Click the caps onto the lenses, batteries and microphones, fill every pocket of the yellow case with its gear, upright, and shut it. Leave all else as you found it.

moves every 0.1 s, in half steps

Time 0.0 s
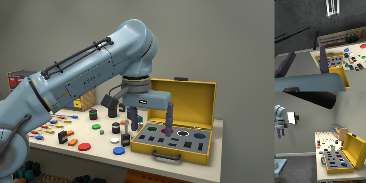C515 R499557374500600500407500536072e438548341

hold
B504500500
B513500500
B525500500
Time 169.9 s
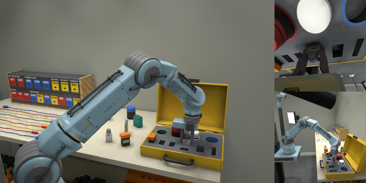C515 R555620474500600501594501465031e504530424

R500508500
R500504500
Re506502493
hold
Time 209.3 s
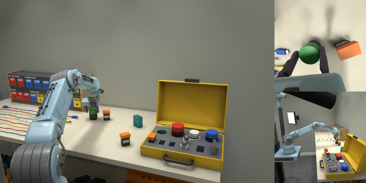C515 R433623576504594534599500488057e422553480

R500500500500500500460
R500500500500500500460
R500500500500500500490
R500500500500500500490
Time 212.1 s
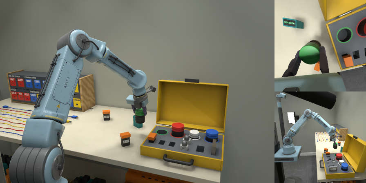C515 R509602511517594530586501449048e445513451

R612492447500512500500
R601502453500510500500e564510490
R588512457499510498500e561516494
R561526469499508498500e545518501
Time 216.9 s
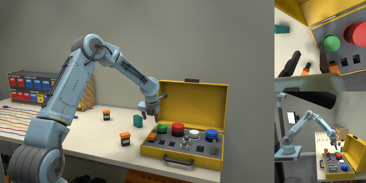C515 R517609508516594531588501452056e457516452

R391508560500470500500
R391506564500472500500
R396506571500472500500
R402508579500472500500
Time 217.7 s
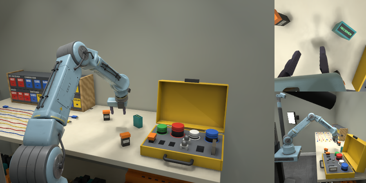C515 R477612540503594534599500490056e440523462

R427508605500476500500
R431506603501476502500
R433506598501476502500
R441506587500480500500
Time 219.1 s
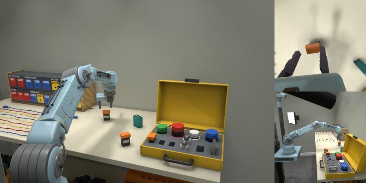C515 R455614573494594534599500516056e436549479

R503524501
R502530499
R499526498
R496522500
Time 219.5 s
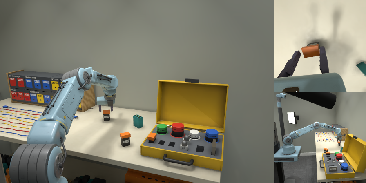C515 R455620573494594534599500516056e436551480

R494520501
R496512500
hold
hold
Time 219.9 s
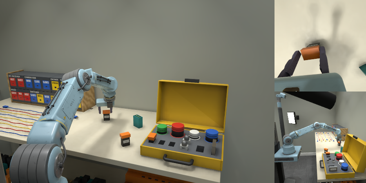C515 R454622573494594534599500516056e435552480

R500498500500502500460
R500498500500502500460
R500500500500500500460
R500500500500500500460
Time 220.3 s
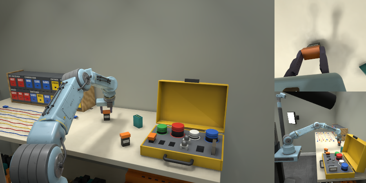C515 R454622573494594534599500515044e435552480

R500500500500500500490
R500500500500500500490
R500500500500500500490
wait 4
R505480496
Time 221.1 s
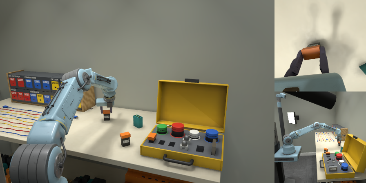C515 R454621573494594534599500515044e435552480

R511460486500498500500
R533454458500486500500
R557466429500474500500
R576472412500468500500
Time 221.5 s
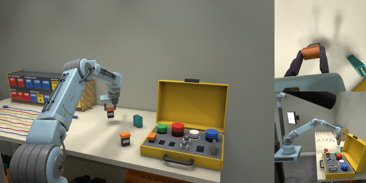C515 R461614564491594534597500525044e439540474

R577476405498468501500
R576478403498468501500
R578478402499468503500
R578478402499468503500
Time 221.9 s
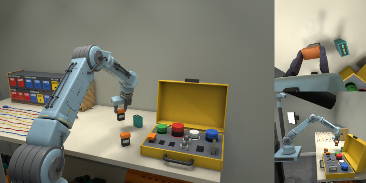C515 R477609543483594531588500548044e453526462

R579478404498468501500
R578476402500468500500e564466439
R580476401500468500500e564472439
R580478401498468501500
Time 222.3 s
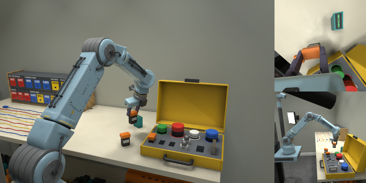C515 R496603520476594525572500570044e467518449

R580478401498470501500
R579478404500470500500
R580478401500470500500
R580482401498468501500
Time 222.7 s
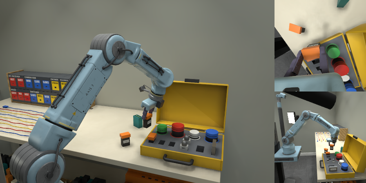C515 R513599499471594519555499584044e477515438

R577490405498468501500
R564512419500472500500
R547534440500478500500
R526544466498486501500
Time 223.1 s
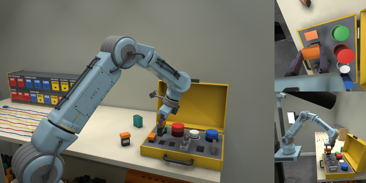C515 R526603484468594513537500593044e486517431

R511544486498492501500
R503526496
hold
R500500500
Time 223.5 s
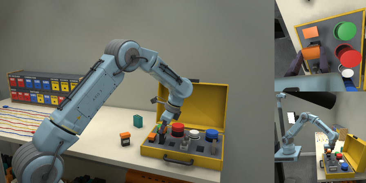C515 R526607483467594512535500594044e489519431

hold
R500500500
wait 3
R498502501
R496504502
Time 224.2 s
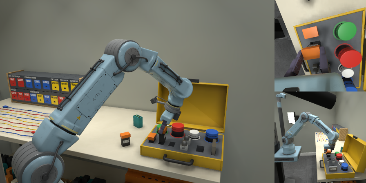C515 R526607483467594512535500594044e489519431

R494508501
R496510500
R498510501
R500510500
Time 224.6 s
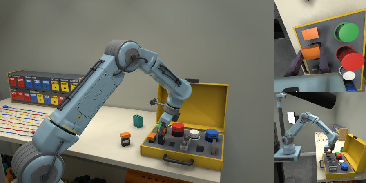C515 R525609483467594512535500594044e489520432

R500510500502500499500
R500510500
R500510500
R500512500
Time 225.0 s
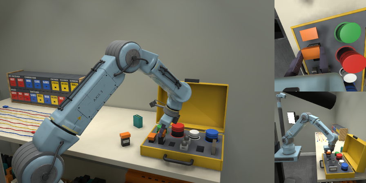C515 R525612483468594513535499594044e489521432

R500512500
R500510500
R500510500
R500510500
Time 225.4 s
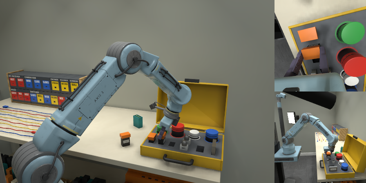C515 R525614483468594513535499594044e490522433

R500510500
R500510500
R500510500
R500510500
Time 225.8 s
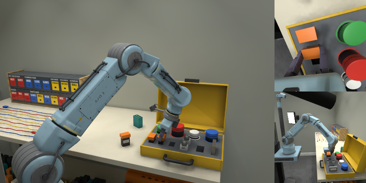C515 R525617483468594513535499594044e491523433

R500508500
hold
hold
R500502500500500500510
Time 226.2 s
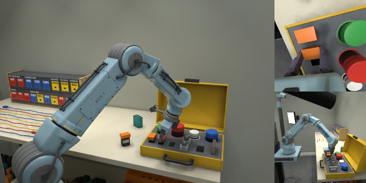C515 R525618483468594513535499594044e491523434

R500502500500500500508
hold
hold
hold
R501498502
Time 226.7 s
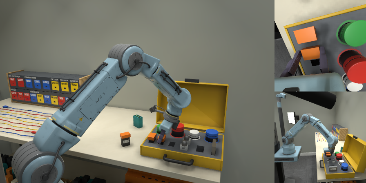C515 R525618483468594513535499594052e491523434

R502494504
R502478504
R497464504499502498500
R477462508496514495500
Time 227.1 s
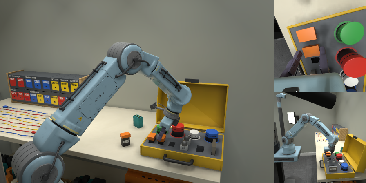C515 R525613484468594513536499593052e490521433

R453470518493528490503
R429484527490542483500
R412496530486552480503
R403502534484556479500
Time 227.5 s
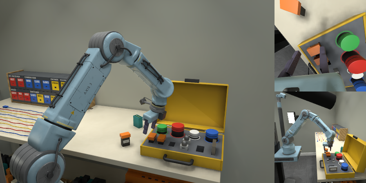C515 R511610489482598513561501579056e473512437

R404502531483554482500e401476533
R413504527482550484500
R425508524483548488500
R447518518487534491500
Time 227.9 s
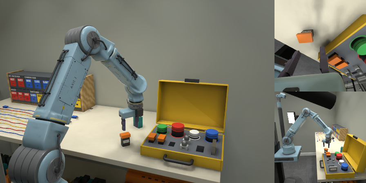C515 R492611495497600504586500551056e453509444

R471524509493518494500
R490516502497508499500
hold
hold
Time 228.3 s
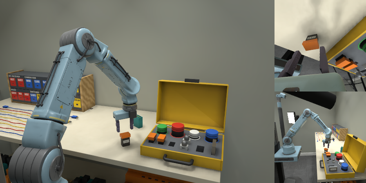C515 R489614496500600501590500543056e449511448

R500502500
hold
hold
hold
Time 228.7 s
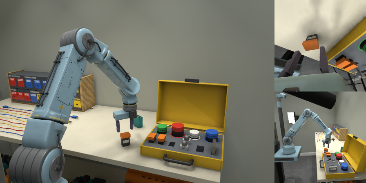C515 R489614496500600501590500543056e449511448

R500512500
R497526499
R497532499
R500528500
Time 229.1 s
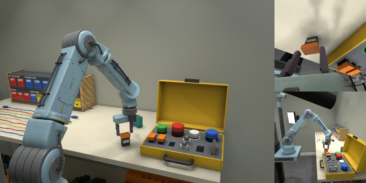C515 R488620496500600500590500543056e450513450

R497524499
R495520498
R495510498
hold
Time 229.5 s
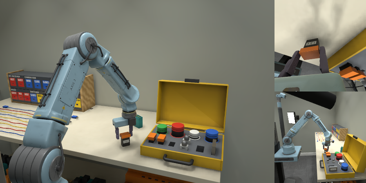C515 R487623495500600501590500543056e450514452

hold
R500500500500500500460
R500500500500500500460
R500500500500500500460
R500500500500500500460
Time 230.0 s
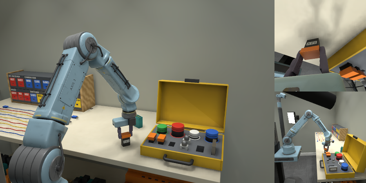C515 R487623495500600501590500543044e450514452

R500500500500500500490
R500500500500500500490
R500500500500500500490
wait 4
R502478499
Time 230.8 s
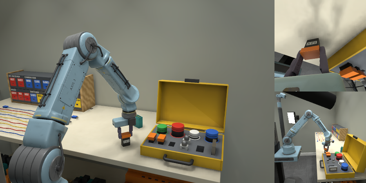C515 R487623495500600500590500543044e450514452

R504454498500498500500
R515436495500486500500
R531428490500470500500
R557426480500454500500
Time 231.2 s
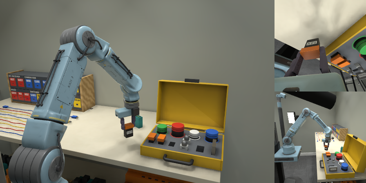C515 R492608494500600501582500557044e450509445

R576434473500446500500
R594444469500450500500
R601456466500458500500
R608462463500466500500
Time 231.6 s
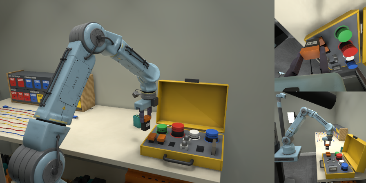C515 R510598488500600501560499580044e461507437

R608470463500470500500
R601490466500470500500
R588514470500470500500
R562540477499478498500
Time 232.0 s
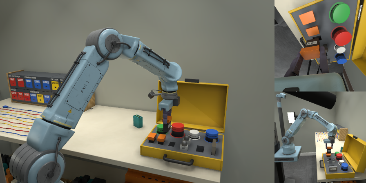C515 R534596480499600501539499592044e474511434

R538558487499490498500
R515560495500496500500
R504548498
R499526498
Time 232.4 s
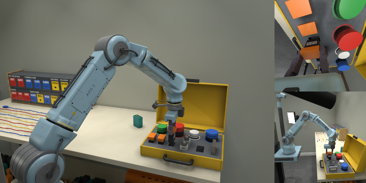C515 R537608479499600501536499593044e480516437

R500508500
hold
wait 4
R500502500
R500506500500498500500
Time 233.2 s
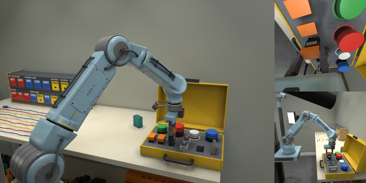C515 R537608479499600501536499593044e480517437

R500510500
R500510500
R500512500
R500512500
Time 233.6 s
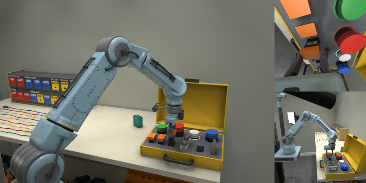C515 R537611479500600501535499594044e481518438

R500510500
R500510500
R500510500
R500510500
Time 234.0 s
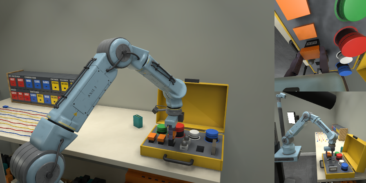C515 R537613479499600501535499594044e482519438

R500510500
R500510500
R500510500
R500510500
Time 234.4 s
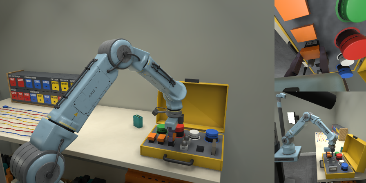C515 R537615479499600501535499594044e482520439

R500512500
R500512500
R500510500
R500510500
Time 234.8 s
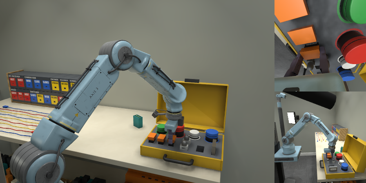C515 R537618479499600501535499594044e483521440

R500508500
hold
hold
R500502500500500500510
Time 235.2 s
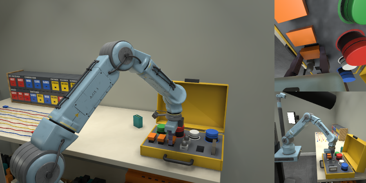C515 R537619479499600501535499594044e483521440

R500502500500500500508
hold
hold
R501498502
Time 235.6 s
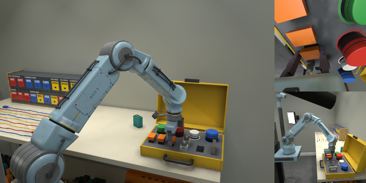C515 R537619479499600501535499594052e483521440

R502496504
R502486504
R499466503
R484456518500504500497
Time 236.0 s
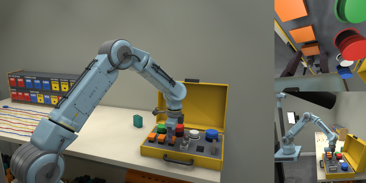C515 R537616479499600501535499594052e482520439

R458464548501510502500e473488508
R436480576502514504496
R424492588503518505500
R420498597503520505496
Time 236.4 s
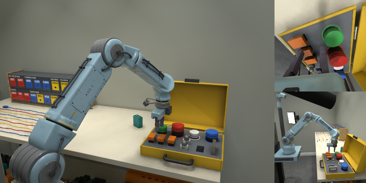C515 R523610496496600502546500589044e475519444

R421500601503520505500
R426500601505520506497
R432500605505522506500
R442500613505524506500
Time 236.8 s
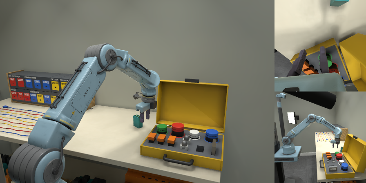C515 R507610519493600506560500580039e467524455

R455500620505524506500
R468502616507524506500
R479502607507524506500
R490508587507522506500
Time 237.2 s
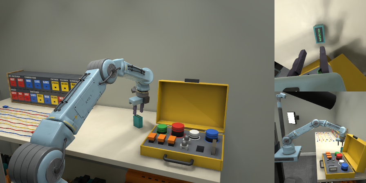C515 R501610543490599511574500567039e465540467

R495520560506516504500
R499522531504510503500
R501512513
hold
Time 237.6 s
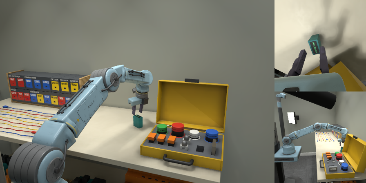C515 R500613549488598514578500562039e466550472

hold
hold
R502502499
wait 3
R500514500
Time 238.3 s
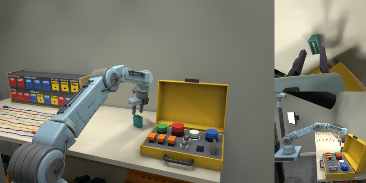C515 R500613549489598514578500563039e466550472

R501530497
R501536497
R500532500
R497528499
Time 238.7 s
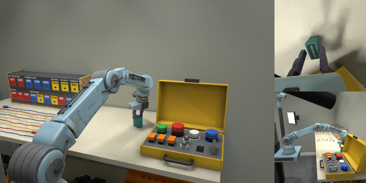C515 R500620548489598514578500563039e467552473

R494524496
R496514497
hold
hold
